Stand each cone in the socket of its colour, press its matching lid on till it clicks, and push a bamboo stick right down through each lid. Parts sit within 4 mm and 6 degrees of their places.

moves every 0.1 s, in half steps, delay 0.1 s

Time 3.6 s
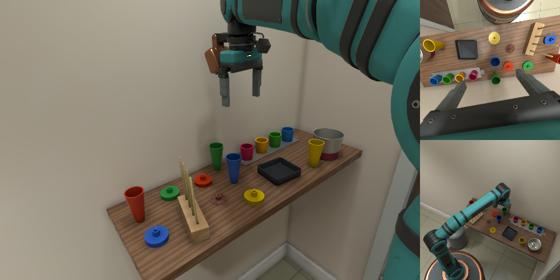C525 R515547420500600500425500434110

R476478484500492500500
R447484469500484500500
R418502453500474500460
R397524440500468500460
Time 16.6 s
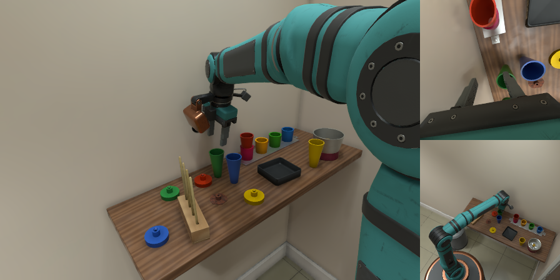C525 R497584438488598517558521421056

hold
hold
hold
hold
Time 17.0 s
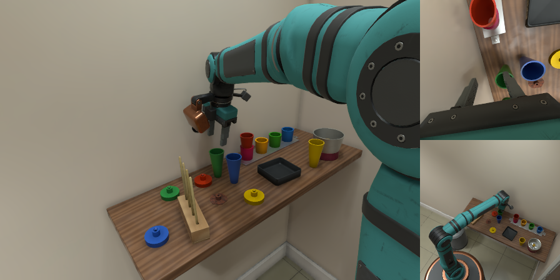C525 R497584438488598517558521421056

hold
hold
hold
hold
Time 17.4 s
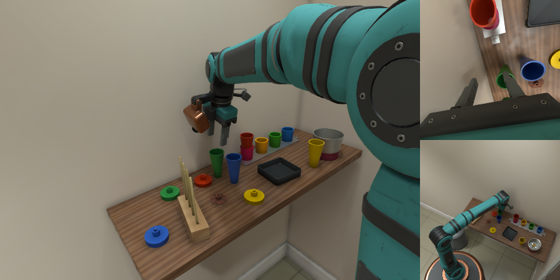C525 R497584438488598517558521421056

R502490491496506499500
R505484484492510497500
R504482478488516493500
R504488473486518492500
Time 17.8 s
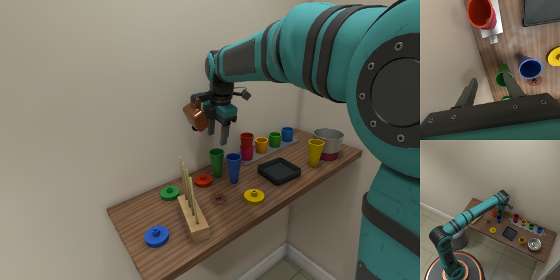C525 R497582436490599514555517418056

R502494472486520493500
R502498471485520493507
R499500469484526491500
R497504469482534490500
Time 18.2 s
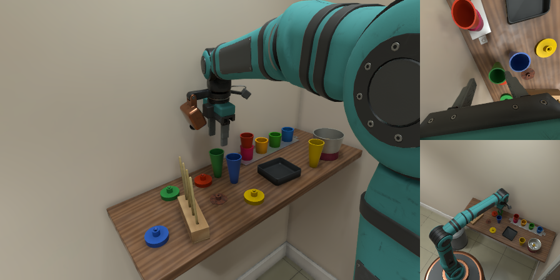C525 R498582433495600507547509412063

R494510472487534491500
R492512479492528494500
R492516486496518499500
R494514494498512499500
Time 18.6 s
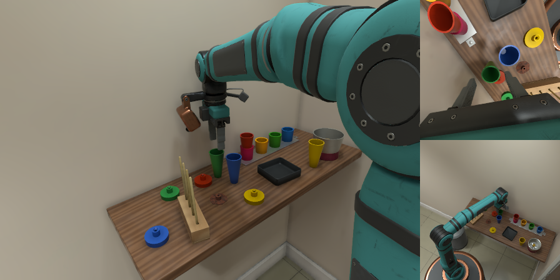C525 R496584428500600501529501404063

R497512497
hold
hold
hold
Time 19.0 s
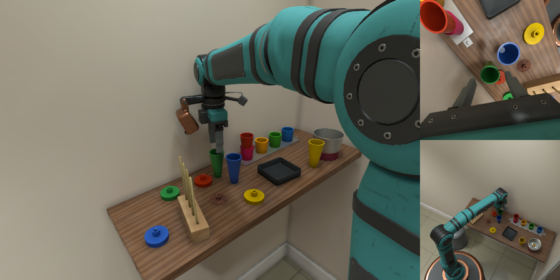C525 R496586428500600500527500404063

hold
R501506498
R501516496
R501528496
R501534496
R501532498
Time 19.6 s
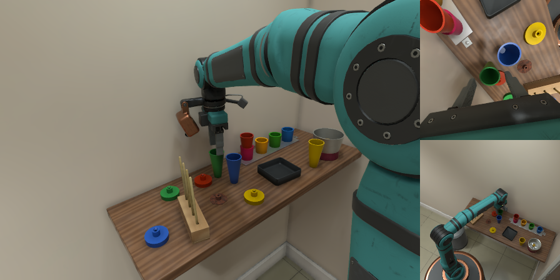C525 R496588428500600500527500404063

R499526498500500500497
R499516498
R499508498500500500497
hold
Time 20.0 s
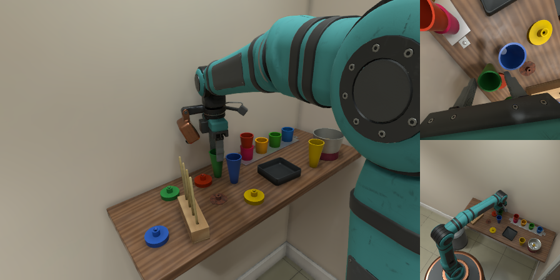C525 R496594428500600500527500404057

R501500498500500500497
R501498498
R501498498502500501497
hold
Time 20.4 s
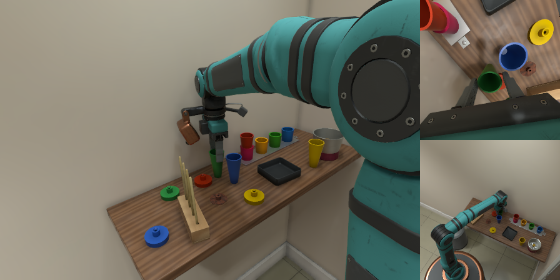C525 R496594428500600500527500404051

R501496498500500500497
hold
R501498498500500500497
hold
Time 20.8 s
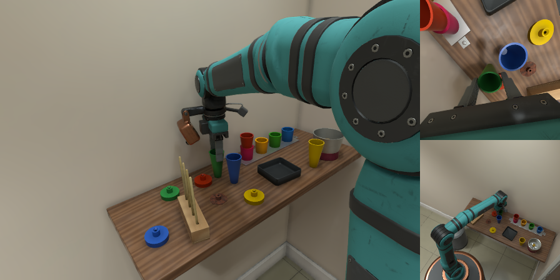C525 R496594428500600500527500404048

R499498496502500501497
hold
hold
R501498498
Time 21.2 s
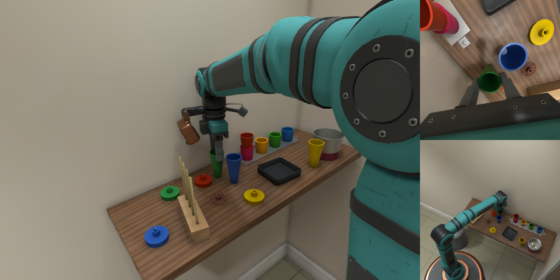C525 R496594428500600500527500404045

hold
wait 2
R501480498
R501458498
R502420499
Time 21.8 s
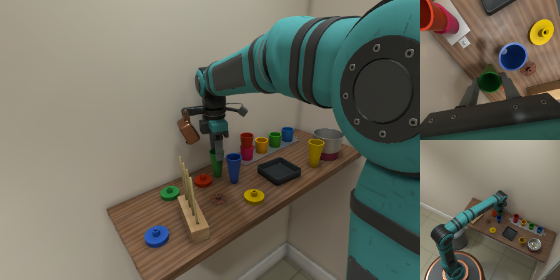C525 R496592428500600500527500404045

R506392502500498500500
R514370508
R527364516500494500500
R546374530500492500500
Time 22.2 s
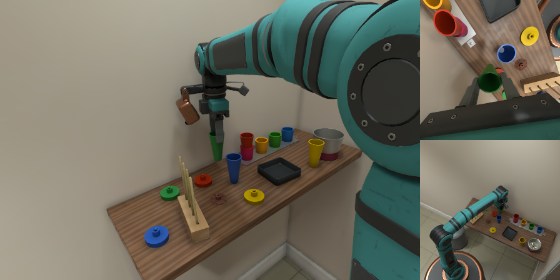C525 R497576429500600500528500404045

R566394544500488500500
R588434562498486499500
R604470576498482499500
R613500584500480500500
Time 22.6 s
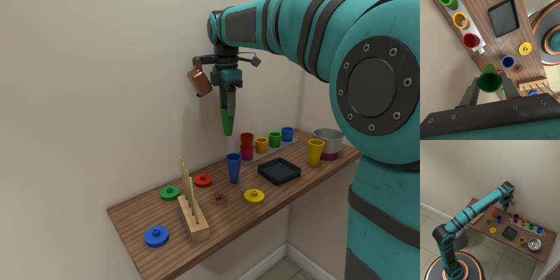C525 R510560439499600500535500406045

R615512586501480498500
R615516589501480498500
R613520590501480498500
R611526591501480498500
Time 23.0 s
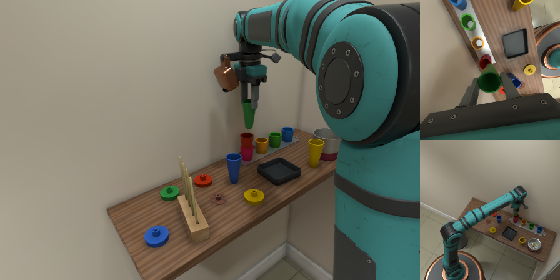C525 R527562452499600500545500411045

R609532590501480498500
R602540589501480498500
R594552584501482498500
R574558566501486498500
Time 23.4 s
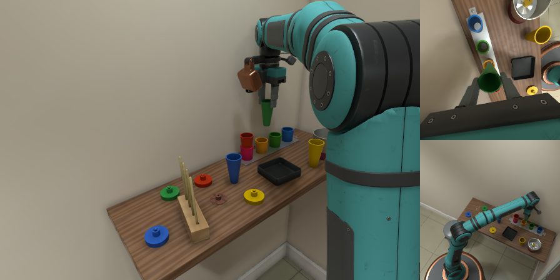C525 R545568467500600499555500416045

R552558547501490498500
R527548524
R513536509
R504518501
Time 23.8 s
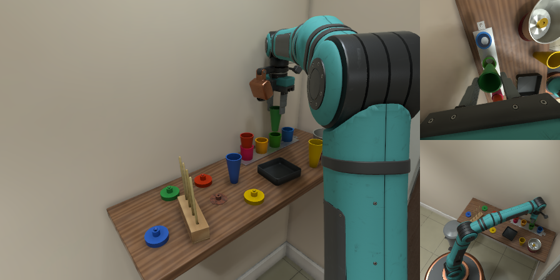C525 R553578476500600500560499420045

R501506498502500501500
hold
hold
hold
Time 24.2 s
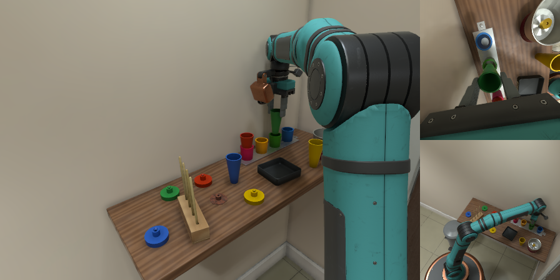C525 R553579476500600500560500420045

R500508497
R500520497
R500540497
R500550497
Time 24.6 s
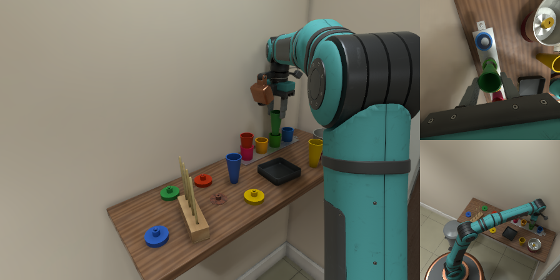C525 R553582476500600500560500420045

R500554497
R500548497
R500536497
R500522497
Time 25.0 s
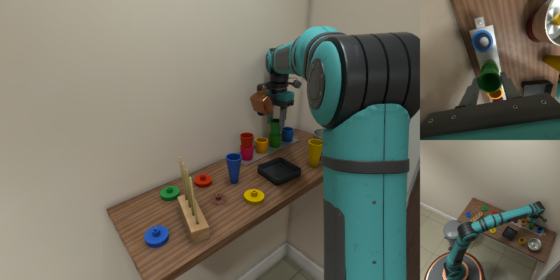C525 R553591476500600500560500420045

R500510497
hold
hold
R500498497
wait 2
R500496497500500500515
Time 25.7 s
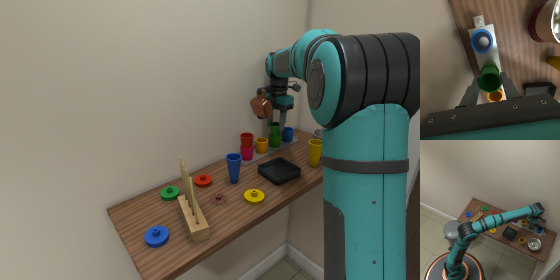C525 R553593476500600500560500420045

hold
hold
hold
hold
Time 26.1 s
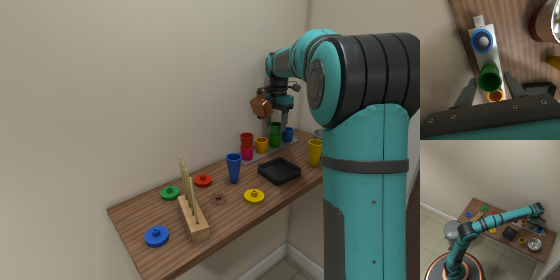C525 R553593476500600500560500420060

hold
hold
R500478497
R496460495
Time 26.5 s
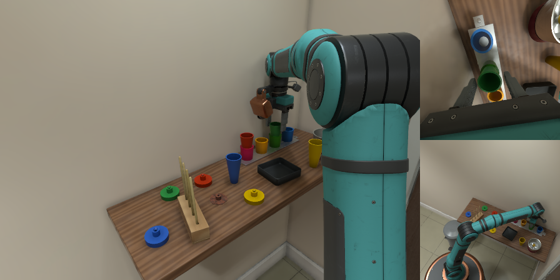C525 R553593476500600500560500420060

R484438478
R466430455500500500504
R445440427
R427458404
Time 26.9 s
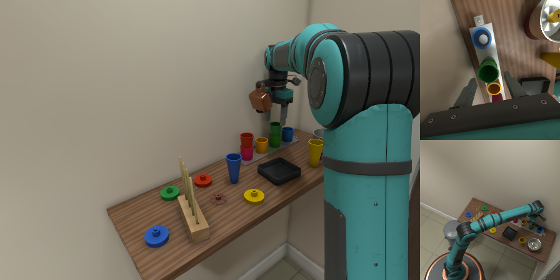C525 R550584472500600500560500420064

R417478391
R411488384
R411494384
R411496384
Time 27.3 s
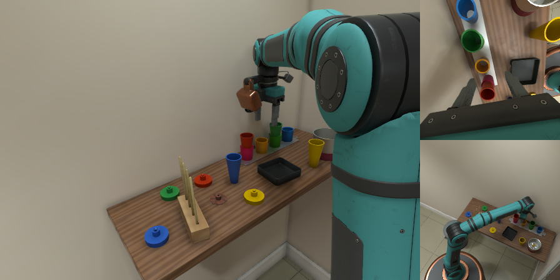C525 R537580455500600500560500420064

R411498385
R411500385
R411504384
R415510390
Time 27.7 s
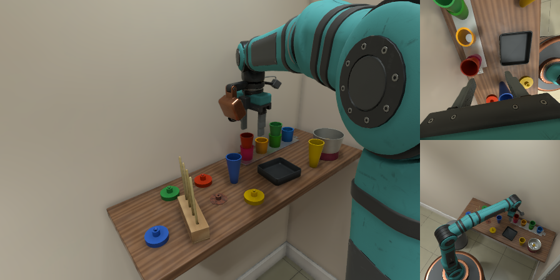C525 R524580438500600500560500420064

R427516406
R445520427
R463522453
R479520472
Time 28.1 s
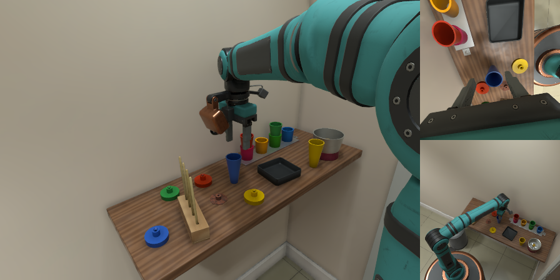C525 R511583422500600500560500420064

R492514487
hold
R500500497
hold
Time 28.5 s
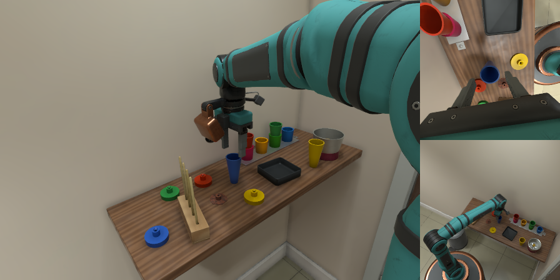C525 R509586419500600500560500420064

hold
R500506497
R501516498
R501528498
R501534498
R500532497
